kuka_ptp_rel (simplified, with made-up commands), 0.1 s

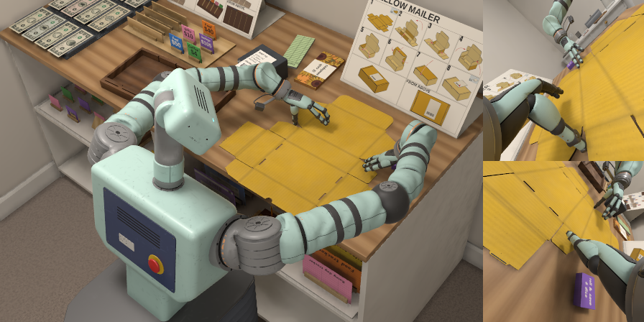R joints 89 50 -82 54 -81 78 88, 639 -225 807, -2 -19 -98, 10 98 -19, 25, tips 47 87 63, 23 119 83, 3 130 85. L joints 84 42 -75 57 -51 47 97, 673 72 826, 11 -33 -94, -32 88 -35, 81, tips 10 13 102, 18 -89 104, 3 -90 105. Torso joints 167. Base. Camera -496 -829 2230, 48 50 -72, 66 -75 -8

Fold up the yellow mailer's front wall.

R: PTP_REL {A1 -0.33, A2 1.49, A3 0.09, A4 2.91, A5 -0.22, A6 -0.97, A7 1.63}
R: GRIP(23.8)
R: SET_index({index_x -0.8, index_y -2.0, index_z 3.0})
L: PTP_REL {A1 -0.21, A2 1.23, A3 -0.44, A4 2.96, A5 -0.18, A6 -1.86, A7 1.85}
L: SET_thumb({thumb_x 1.4, thumb_y -1.9, thumb_z 0.7})
